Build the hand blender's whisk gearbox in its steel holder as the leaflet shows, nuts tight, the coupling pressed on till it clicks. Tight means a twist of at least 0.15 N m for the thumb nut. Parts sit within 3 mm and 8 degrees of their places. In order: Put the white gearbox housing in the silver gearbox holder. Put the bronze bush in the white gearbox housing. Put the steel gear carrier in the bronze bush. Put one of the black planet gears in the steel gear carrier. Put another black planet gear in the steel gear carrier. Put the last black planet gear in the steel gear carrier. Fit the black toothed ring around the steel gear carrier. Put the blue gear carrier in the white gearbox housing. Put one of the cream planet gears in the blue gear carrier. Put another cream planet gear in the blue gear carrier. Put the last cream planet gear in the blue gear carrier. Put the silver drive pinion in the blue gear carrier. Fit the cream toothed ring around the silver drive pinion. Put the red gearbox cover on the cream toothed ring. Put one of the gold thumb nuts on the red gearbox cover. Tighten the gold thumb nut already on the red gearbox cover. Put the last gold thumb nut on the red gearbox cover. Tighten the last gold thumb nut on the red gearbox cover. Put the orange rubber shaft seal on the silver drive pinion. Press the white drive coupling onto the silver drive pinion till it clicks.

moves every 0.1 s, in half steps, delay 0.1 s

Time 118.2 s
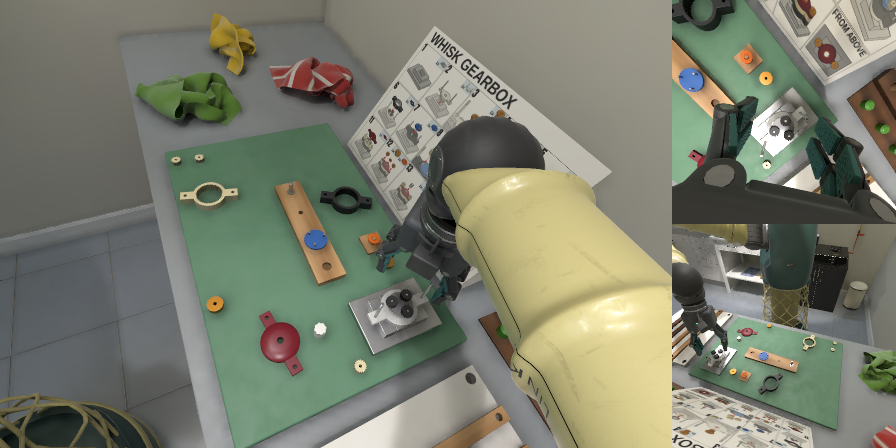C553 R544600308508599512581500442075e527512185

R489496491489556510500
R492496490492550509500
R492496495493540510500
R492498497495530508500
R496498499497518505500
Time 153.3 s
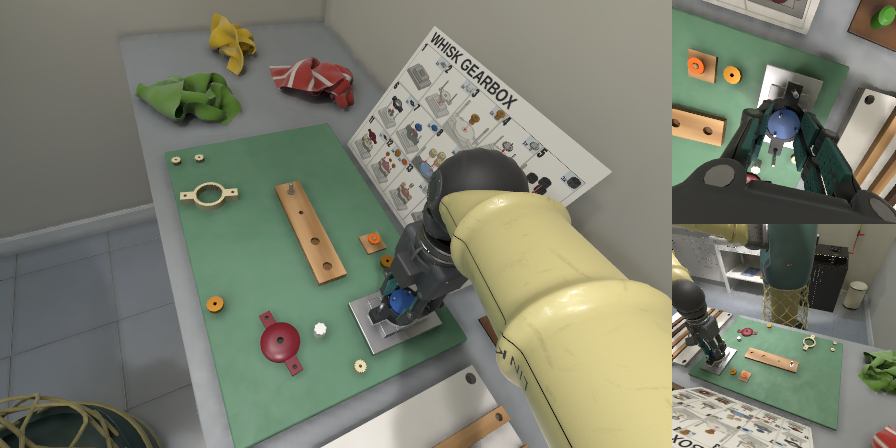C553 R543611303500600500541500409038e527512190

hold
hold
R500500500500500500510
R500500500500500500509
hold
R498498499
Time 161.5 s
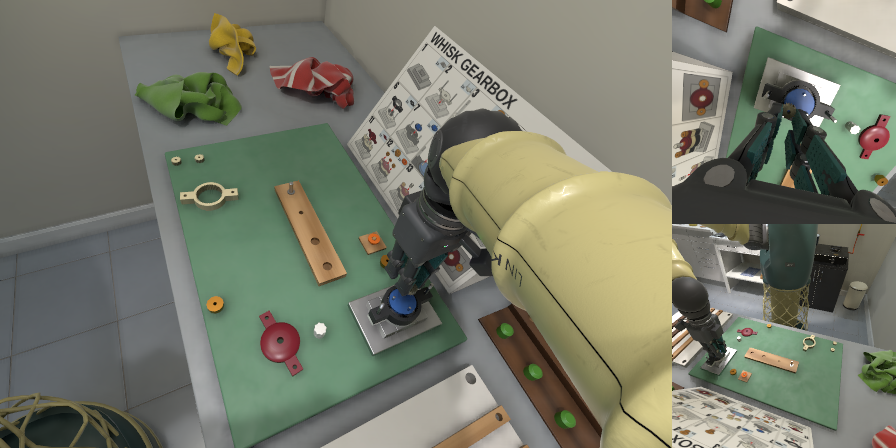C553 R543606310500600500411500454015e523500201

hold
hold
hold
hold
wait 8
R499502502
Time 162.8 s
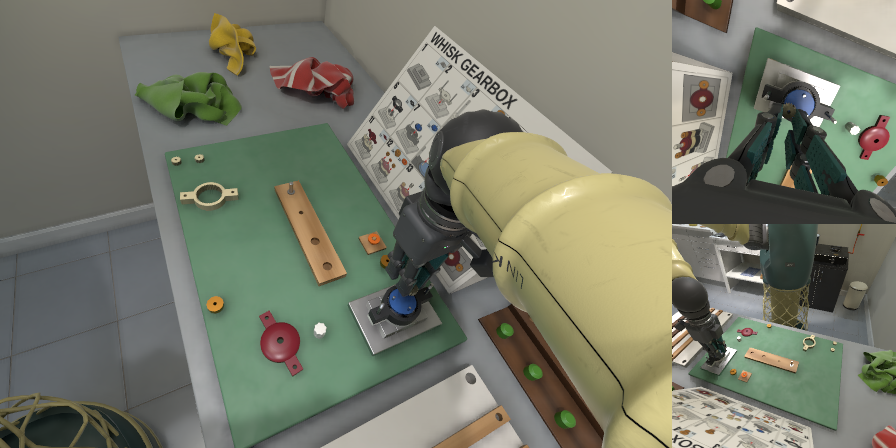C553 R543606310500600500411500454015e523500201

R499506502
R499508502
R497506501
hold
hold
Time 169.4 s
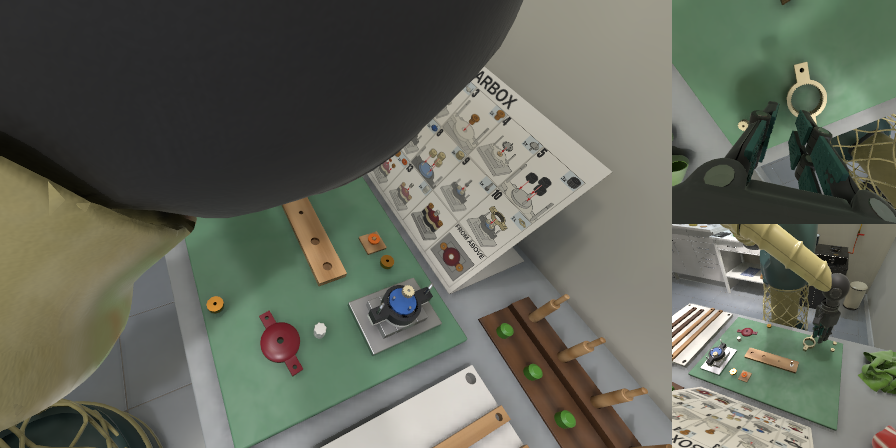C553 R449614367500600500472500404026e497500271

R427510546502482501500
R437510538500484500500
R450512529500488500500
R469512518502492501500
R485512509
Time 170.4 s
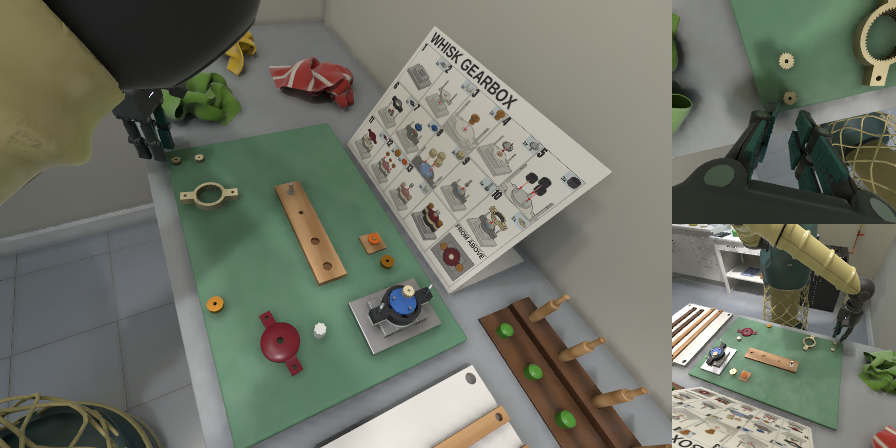C553 R428619379500600500490500401026e485506288

hold
hold
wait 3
R499500497
hold
hold
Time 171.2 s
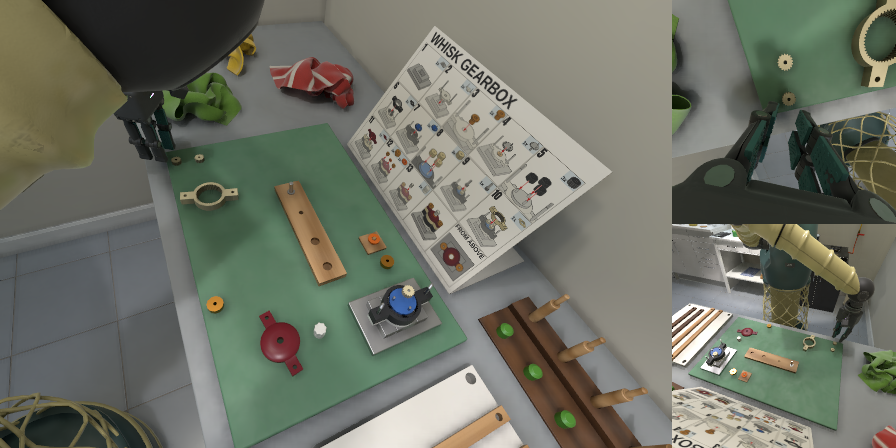C553 R428619379500600500490500401026e485506287

hold
R510508499
R519518500
R514522500
R503522502
R497514501
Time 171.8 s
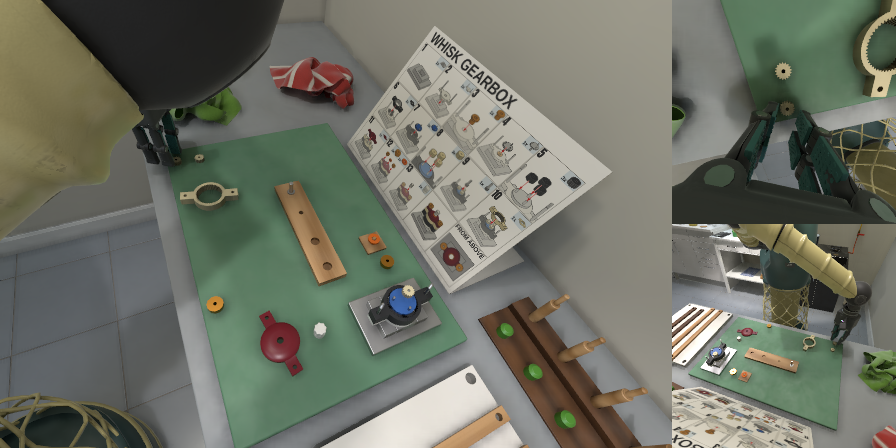C553 R431622379500600500490500401026e486508287

hold
R501500498
R503498499500500500493
hold
hold
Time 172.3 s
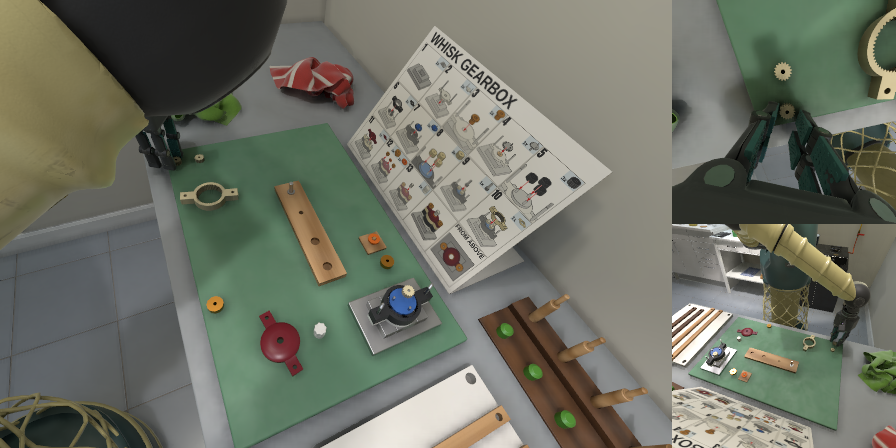C553 R431624379500600500490500401025e486509288

hold
R498500499500500500491
hold
hold
hold
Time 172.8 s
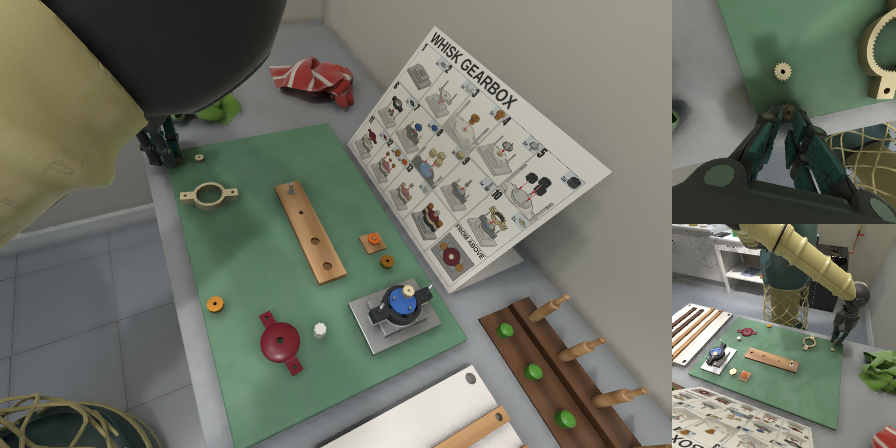C553 R431624379500600500490500401015e486509288

R500500500500500500494
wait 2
R500480500
R504460498
R523458484500502500500
R543468466500504500500
R565476452500506500500
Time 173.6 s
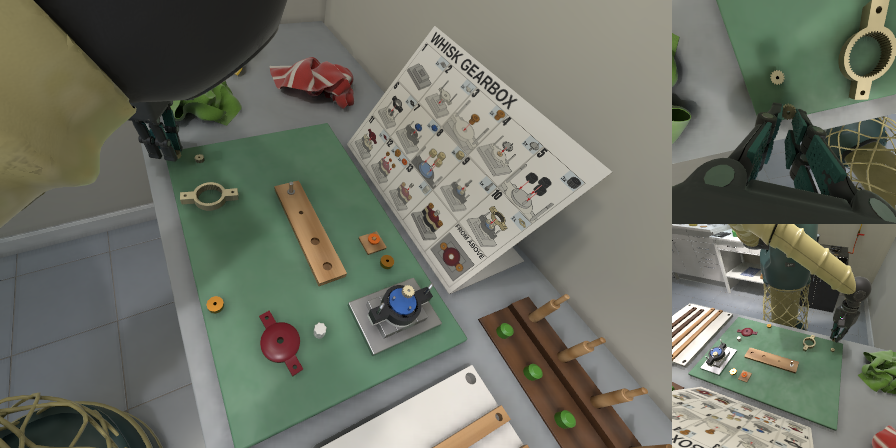C553 R434617376500600500489500401015e488505284

R580482443500508500500
R583486439497510501500
R585486439497510501500e552490424
R585486439498508499500e550490420
R586486437500508500500e546492418
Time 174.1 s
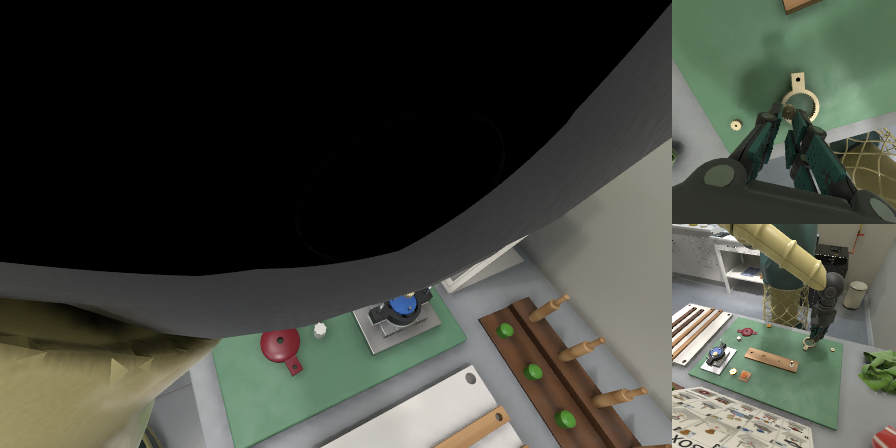C553 R457612361500600500481500402015e501500265

R585486436500510500500e542492417
R586484437498510499500e536492419
R585484439498508499500
R583486439498508499500
R585486439498508499500
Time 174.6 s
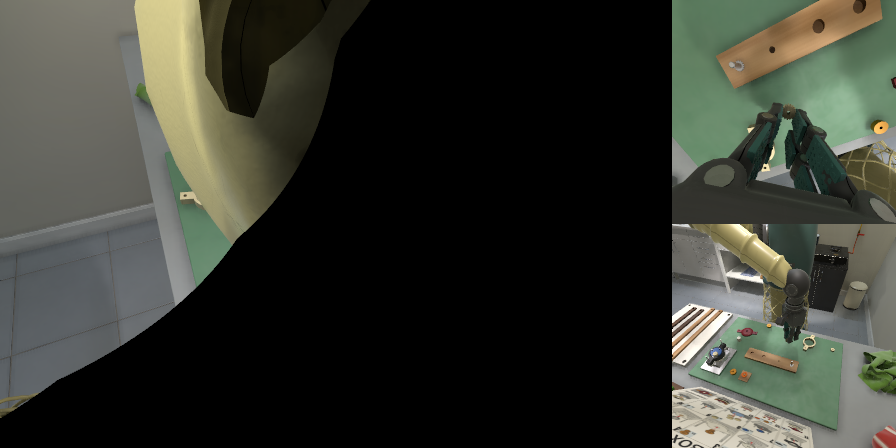C553 R481608343500600500473500404015e513498242

R584486438500508500500
R584486438500508500500
R584486438498510499500
R585486439498510499500e519510424
R584486440498508499500
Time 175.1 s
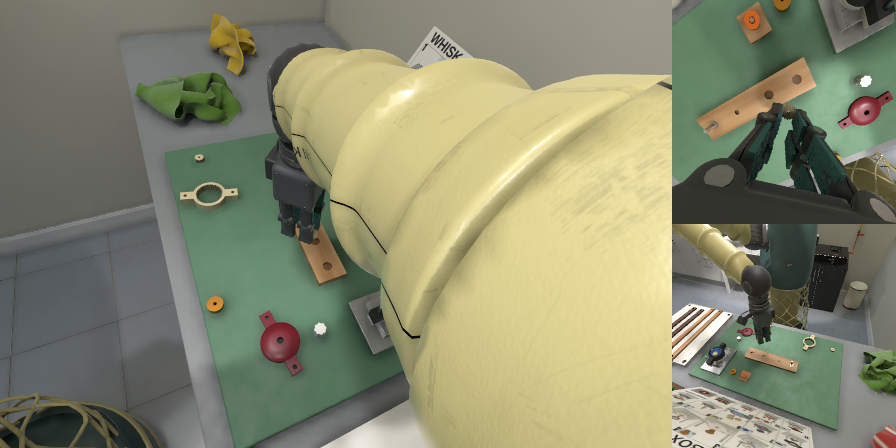C553 R504605326500600500464500407015e520498219

R584486438498508499500
R583486439498508499500
R579486442500508500500
R573490447500508500500
R555506460498506499500
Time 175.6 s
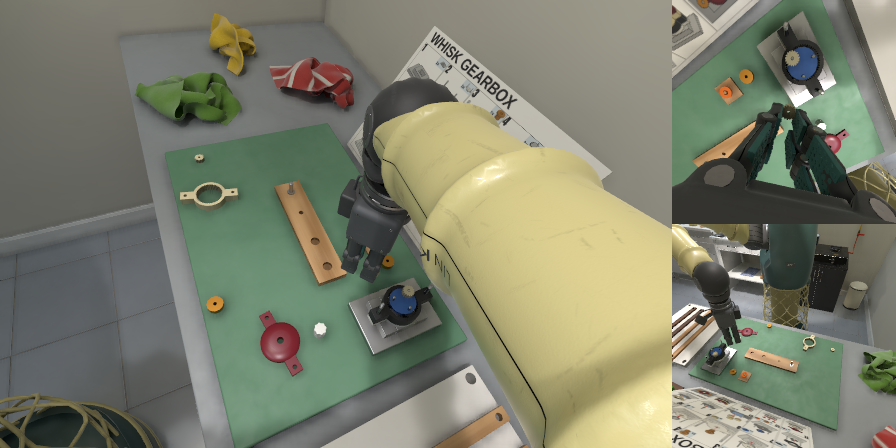C553 R527601310500600501457500410015e523501198

R535520475498504499500
R517526489
R505522496
R500512500
hold
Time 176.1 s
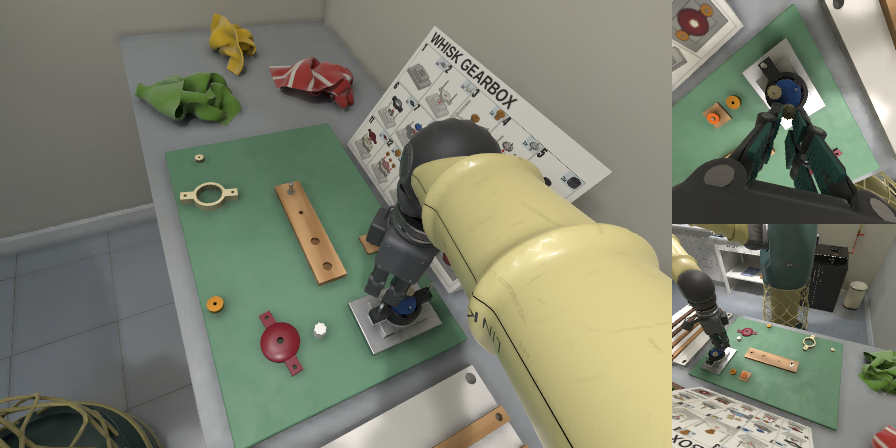C553 R535606305500600500455500411015e524504193

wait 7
R499500502
hold
R499502502
R500506500
R501508498e504510498
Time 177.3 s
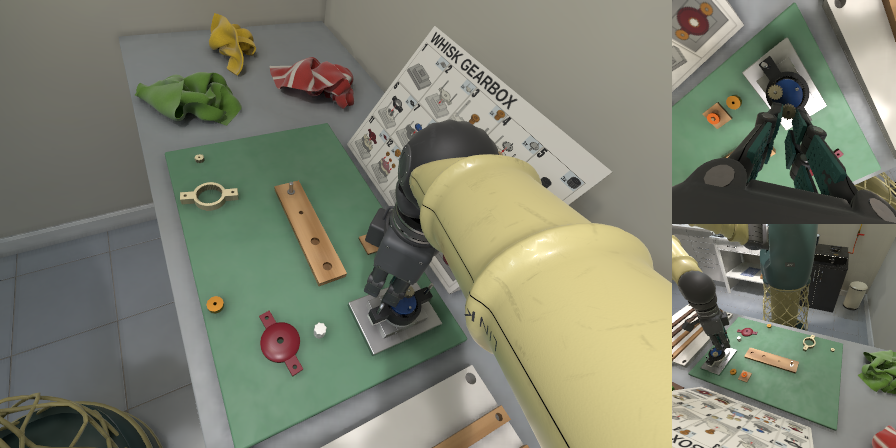C553 R534606305500600500455500411015e524505193

R500506500
hold
hold
R498500499
hold
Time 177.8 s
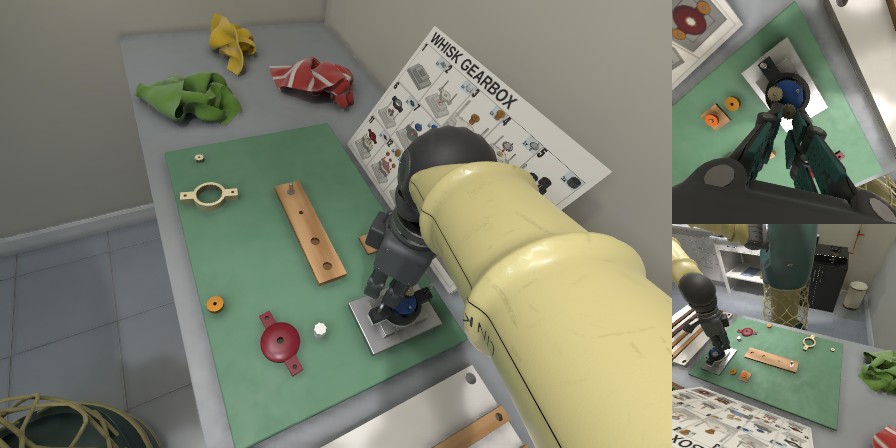C553 R535608305500600500455500411015e525506193

hold
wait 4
R499498502
hold
hold
R499500502
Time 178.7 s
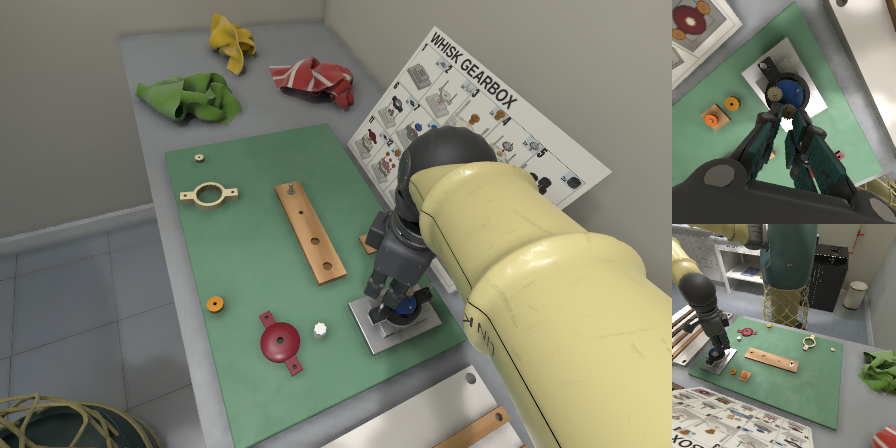C553 R535608305500600500455500411015e525506193

hold
R497502501
R498508499
R500510500
hold
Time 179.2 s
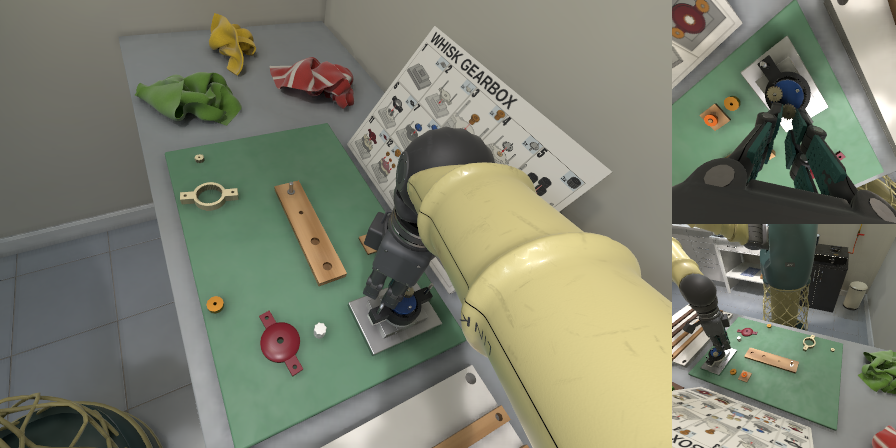C553 R535608305500600500455500411015e525506193

hold
hold
hold
hold
hold
R499498502500500500510
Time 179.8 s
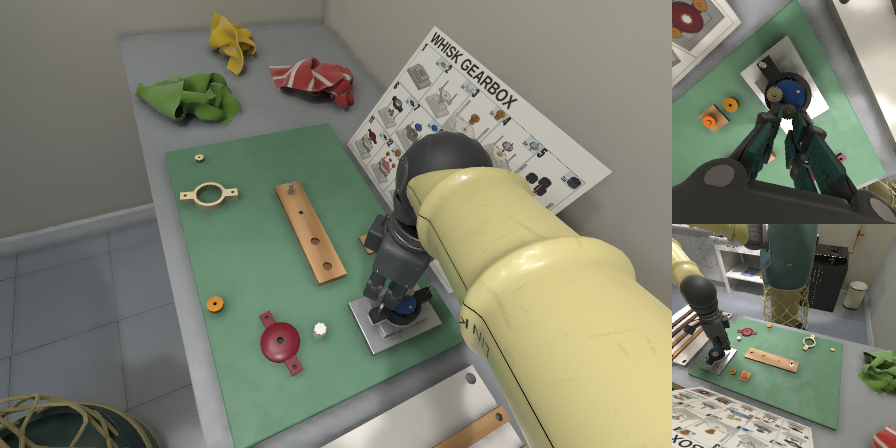C553 R535609305500600500455500411015e525506194

R499498502500500500505
hold
hold
hold
hold
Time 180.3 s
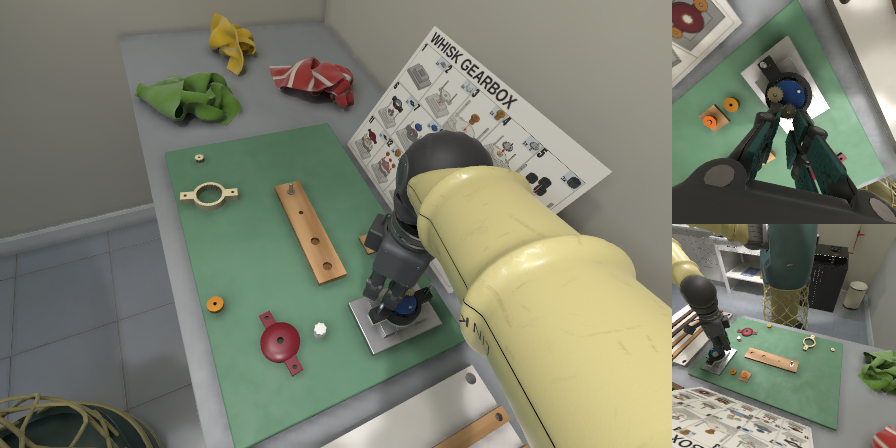C553 R535609305500600500455500411021e525506194

hold
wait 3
R498480499
R496460502500498500505
R481458514500490500500
R464470529498480499500
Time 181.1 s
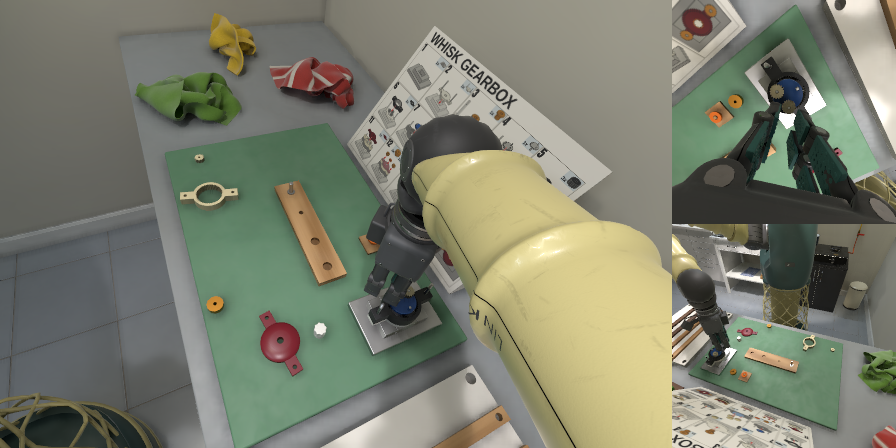C553 R534604306500600500457500410024e524505193

R446488546498468499500
R432504556500460500500
R428512558500456500500
R428512558500454500500
R427514560500454500500e498508561
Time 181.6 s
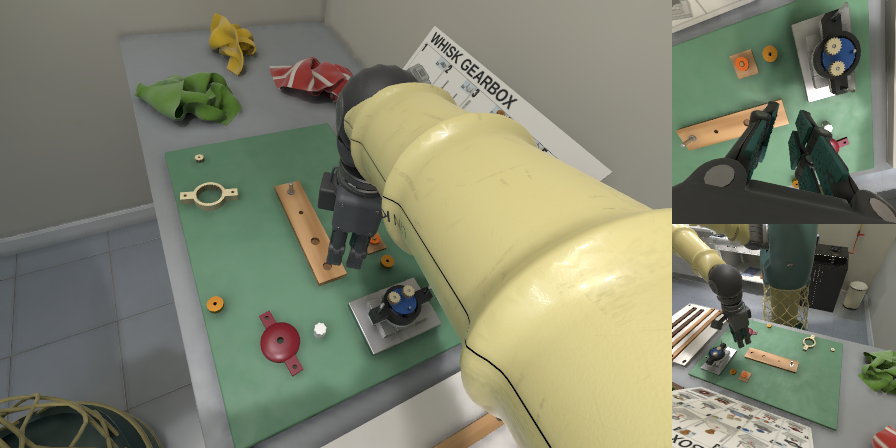C553 R518603319500600499490500400026e523502205

R427514560502456501500
R428514558502456501500
R427512560500456500500
R427512560500456500500
R427514560500456500500
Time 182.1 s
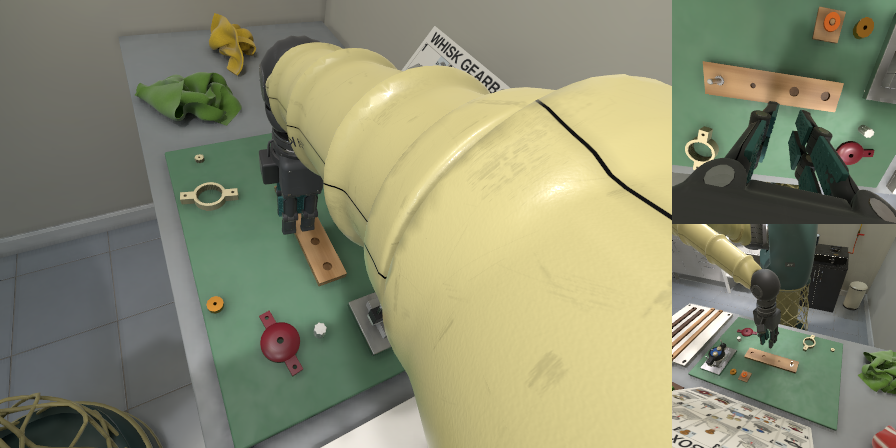C553 R498606335500600499533499406026e521503224

R430514557502456501500
R430514557502456501500
R428514558500456500500
R427512560500456500500e480522571
R428512558502456501500
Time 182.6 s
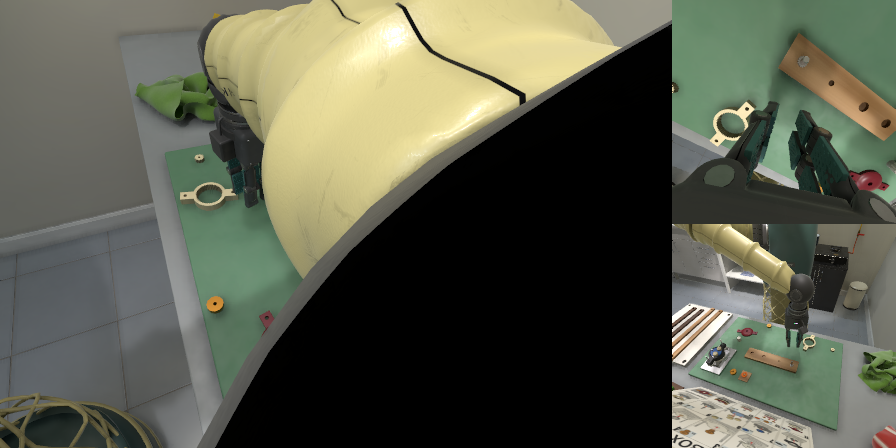C553 R478611351500600499569499428026e516506245

R431514558502456501500
R430514557500456500500
R428512558501456498500
R431514555503458499500
R437512552502460501500
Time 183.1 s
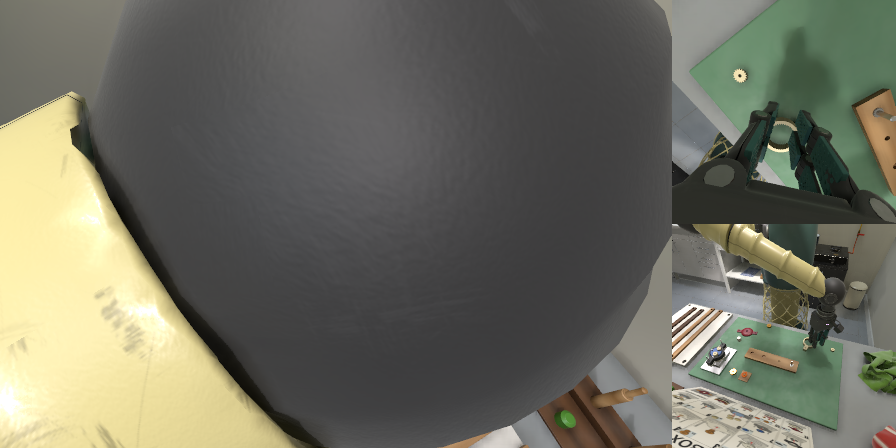C553 R458614367501600500593499463026e508512264

R446512543500466500500
R455512535500474500500
R471512522502484501500
R486514510502492501500
R497510505
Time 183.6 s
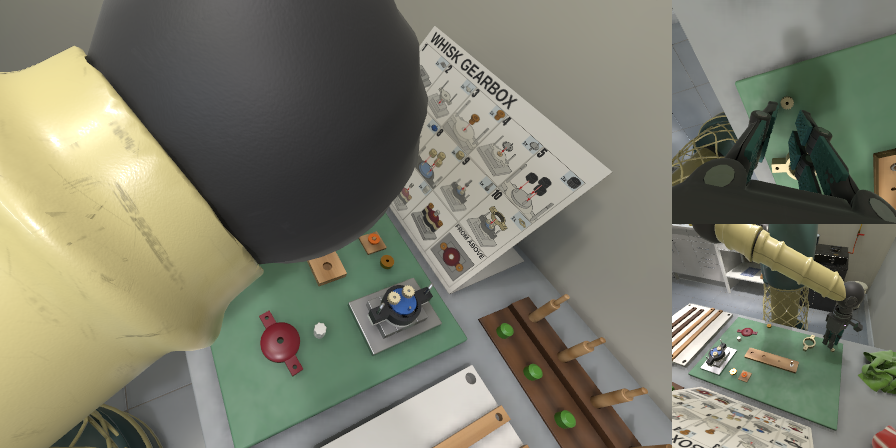C553 R446618377500600500599500487026e500518277

hold
hold
hold
hold
R501500498
hold
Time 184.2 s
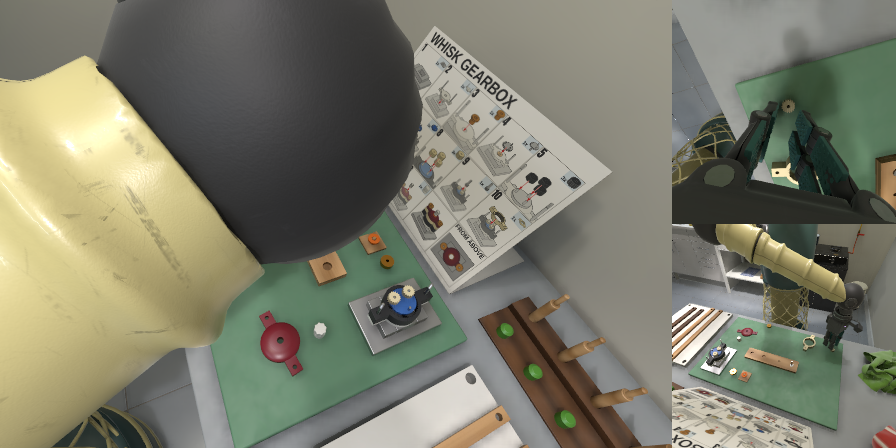C553 R446619377500600500599500488026e500519278

hold
hold
R500512500
R499524502
R499524502
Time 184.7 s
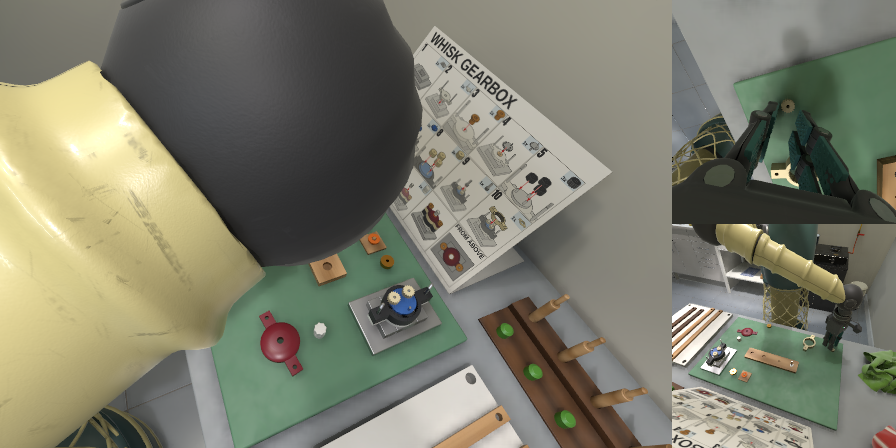C553 R446621377500600500599500488026e500519278

R498518499
R498510499
hold
hold
R498500499500498500493
R498500499
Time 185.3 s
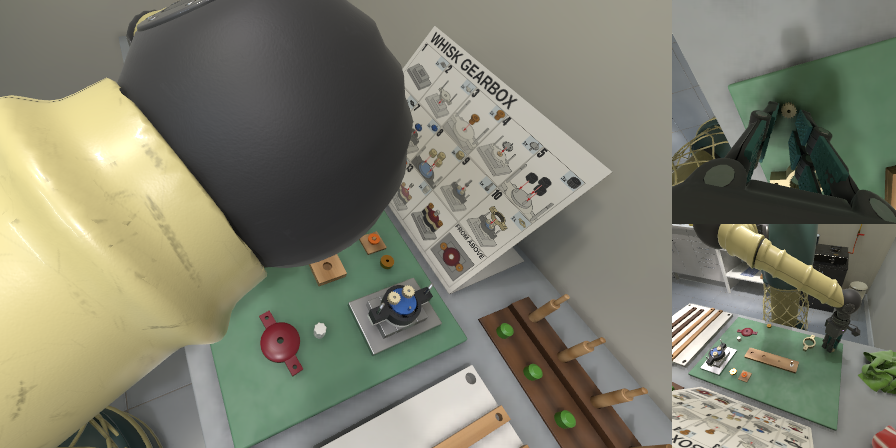C553 R446624377500600500599500488026e500521279

hold
hold
R500500500500500500491
hold
hold
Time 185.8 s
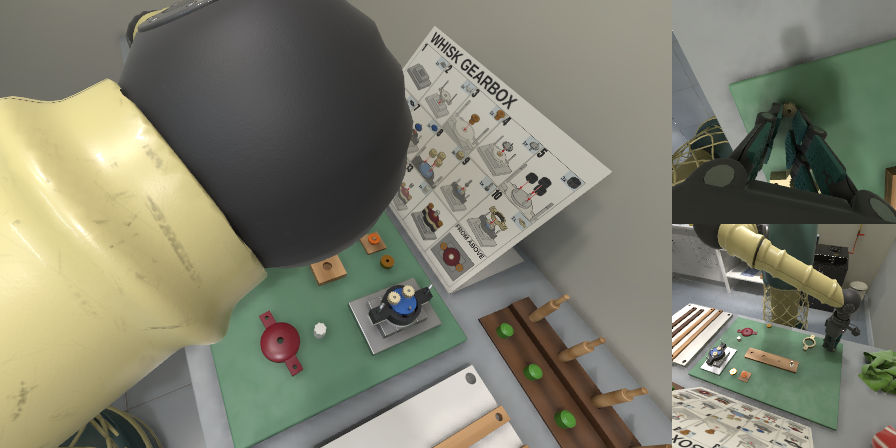C553 R446624377500600500599500489016e500521279

hold
R500500500500502500494
hold
hold
R500480500
R504460498
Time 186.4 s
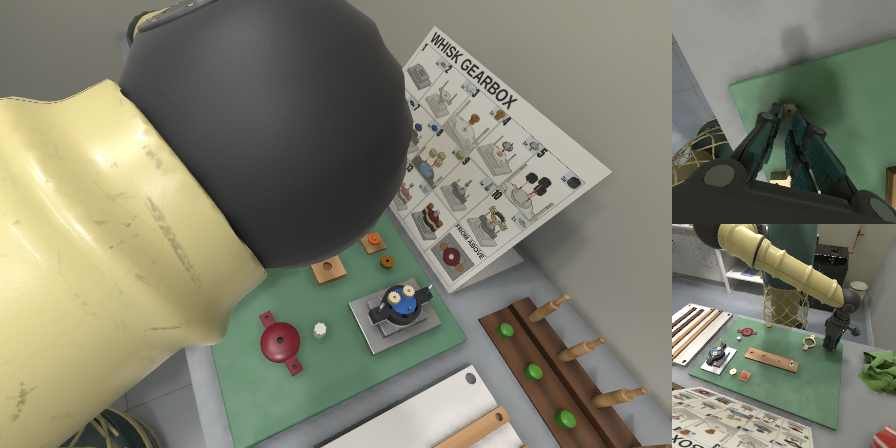C553 R446624377500600500599500488015e500521279

R522458481500498500500
R541466462500494500500
R561474447500494500500
R575480437498494499500
R580484433498492499500
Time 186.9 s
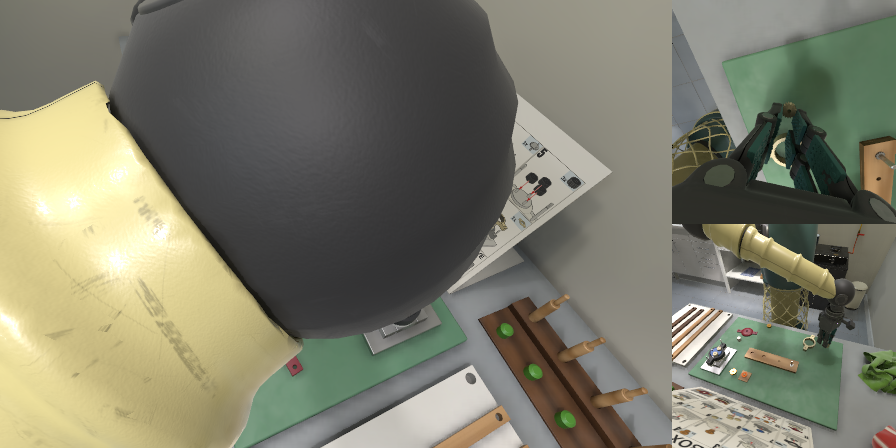C553 R455615370500600501600500491015e506515268

R580484433497492501500e547502416
R581484431499492502500e545502412
R581486431500492500500e539498411
R581484431498494499500
R580484433498494499500
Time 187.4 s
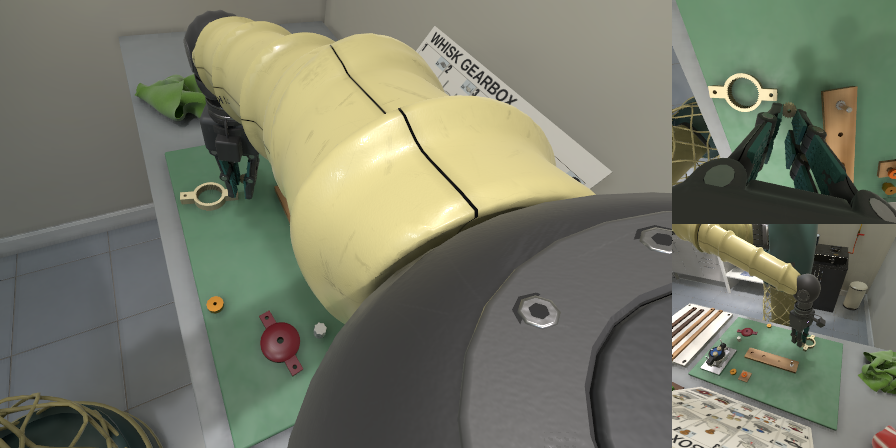C553 R477610351500600501600500499015e519514244

R580484433498492499500
R581484431498492499500
R578484432500494500500
R577484433500494500500
R580484433497492501500e514510416
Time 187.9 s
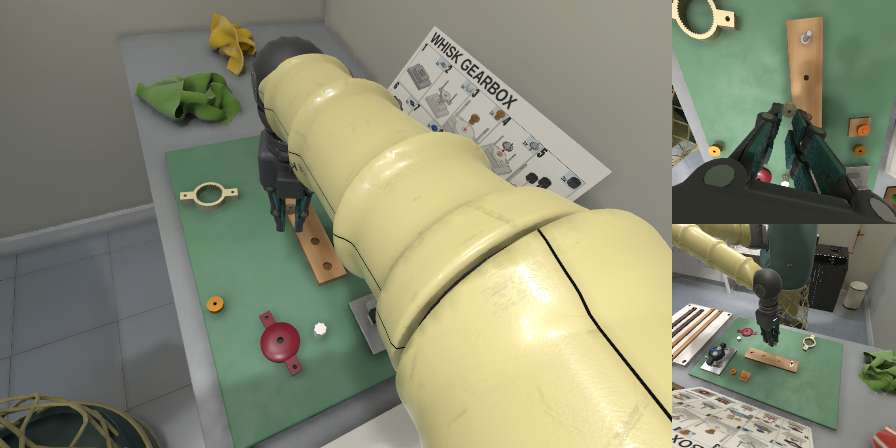C553 R500606332500600501600500505015e526514219

R580484433497492501500e512514419
R580484433498494499500e508512419
R580484433499494497500
R580486433498492499500
R577488433498492499500
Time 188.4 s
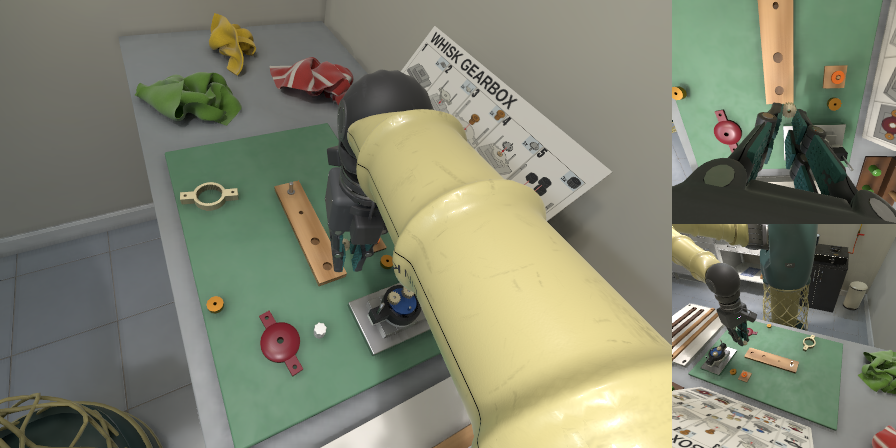C553 R522602314500600501599500512015e529517196

R576494435498494499500
R572500437500494500500
R559512450500494500500
R542522465498496499500
R521526483
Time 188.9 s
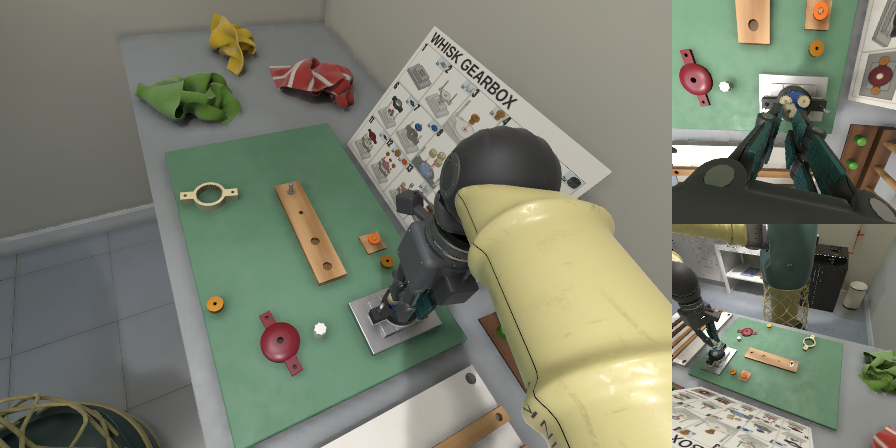C553 R542601297499600501598501519015e529521179

R506522494
R501512498
hold
hold
hold
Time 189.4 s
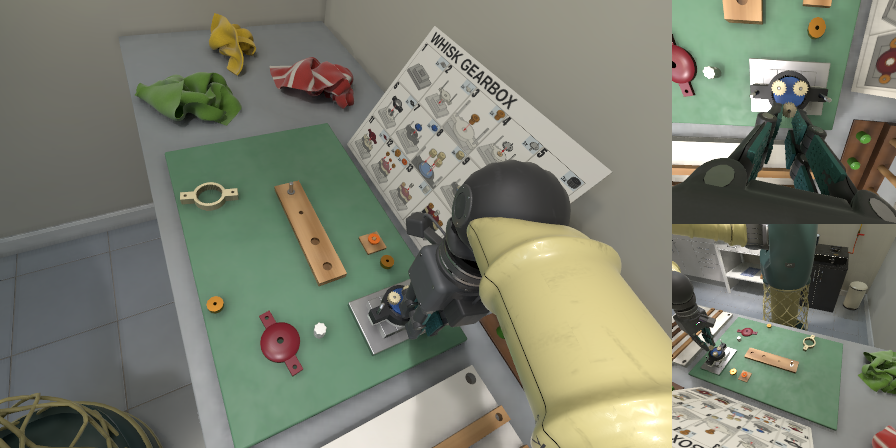C553 R545606294500600500598500519015e529523177

R498498503
hold
hold
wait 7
R500504500
R500508500
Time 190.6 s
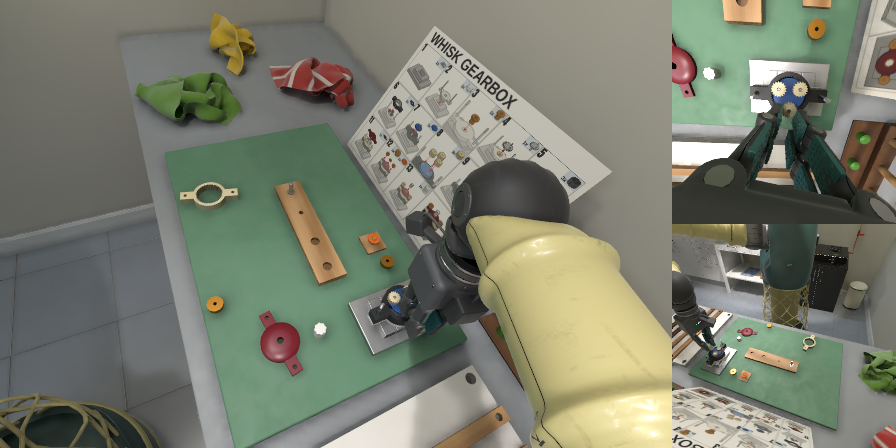C553 R545606294500600500598500519015e529523178

R500508500
R500506500
hold
hold
hold
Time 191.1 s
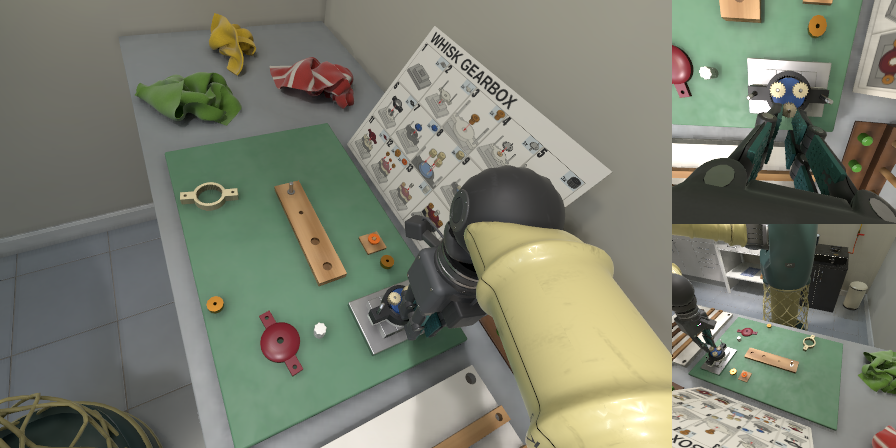C553 R546608294500600500598500519015e529524178

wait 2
R498506499e502510497
R497510498
R498508499
R500502500
hold
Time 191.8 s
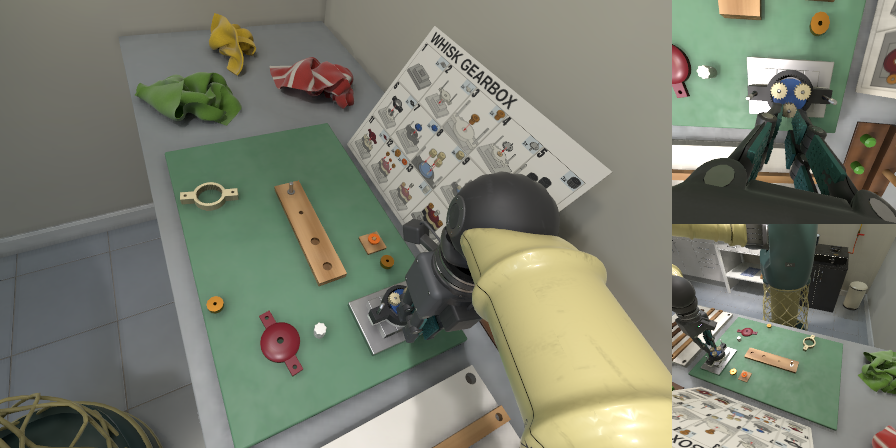C553 R545609294500600500598500519015e529525177

hold
hold
R500500500500500500510
R499500502500500500505
hold
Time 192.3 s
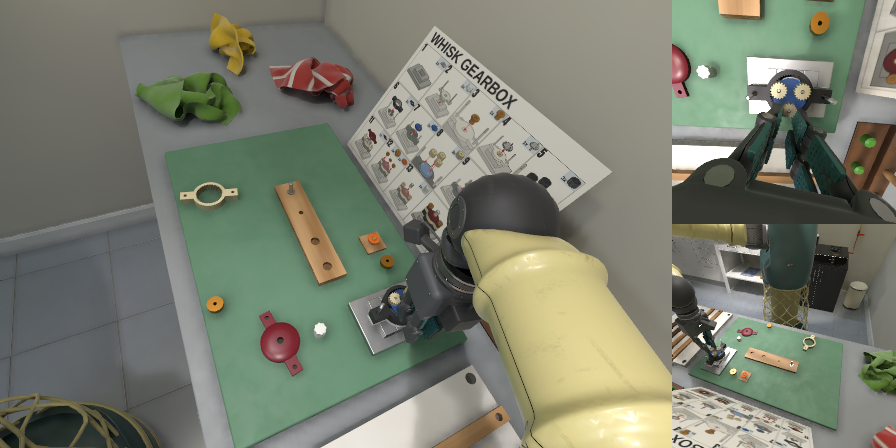C553 R546609294500600500598500519020e529525177

hold
hold
R498498499
hold
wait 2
R499482502
